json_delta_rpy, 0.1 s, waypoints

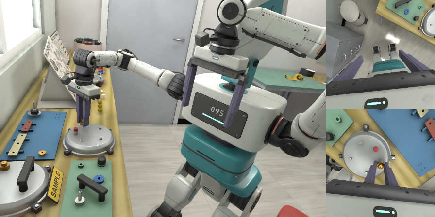R 391 -434 868, 0 -1 -100, 9 -100 1, 24. L 303 36 1103, 0 0 -100, 0 -100 0, 128. Base. Camera 839 306 1360, -72 -56 -42, -66 73 16

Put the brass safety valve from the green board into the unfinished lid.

{"right": {"position": {"x": 0.3, "y": 0.0, "z": -11.5}, "grip": 0.17}, "base": {"forward": 0.4, "left": 0.1, "turn_left": 0.0}}
